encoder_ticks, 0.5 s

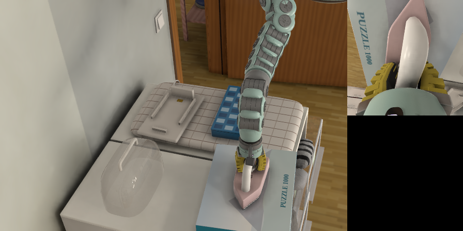R joints -82 14 22 9 -150 29 -18, 528 310 172, 1 1 -100, 91 -42 0, 33. Torso joints 871. Camera 1145 1253 1329, -29 -71 -64, -89 45 -10
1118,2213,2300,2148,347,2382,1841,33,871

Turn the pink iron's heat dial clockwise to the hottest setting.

1118,2213,2300,2148,347,2382,1841,18,871
